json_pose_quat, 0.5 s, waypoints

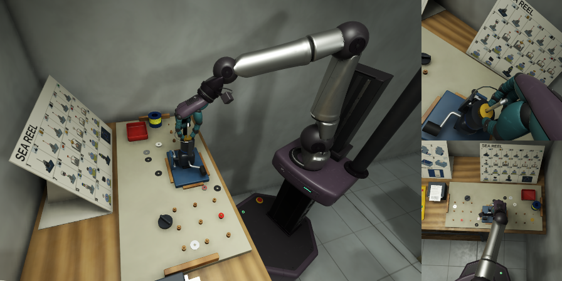R 490 -234 1028, 3 6 -100, 93 -36 1, 8, tips 14 31 124, 16 64 125, 7 43 65, -10 41 58, -21 41 53. Base. Camera 809 232 1484, -52 -57 -64, -79 61 9
{"arm": {"position": [0.490, -0.234, 1.028], "rotation": [0.017, -0.825, -0.564, -0.031], "gripper": 0.008, "thumb": [0.014, 0.031, 0.124], "index": [0.016, 0.064, 0.125], "middle": [0.007, 0.043, 0.065], "ring": [-0.010, 0.041, 0.058], "little": [-0.021, 0.041, 0.053]}, "base": [0.000, 0.000, 0.000]}

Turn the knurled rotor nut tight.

{"arm": {"position": [0.490, -0.231, 1.029], "rotation": [-0.003, -0.979, -0.201, -0.037], "gripper": 0.000, "thumb": [0.017, 0.037, 0.122], "index": [0.016, 0.059, 0.123], "middle": [0.007, 0.045, 0.063], "ring": [-0.010, 0.042, 0.056], "little": [-0.021, 0.041, 0.051]}}
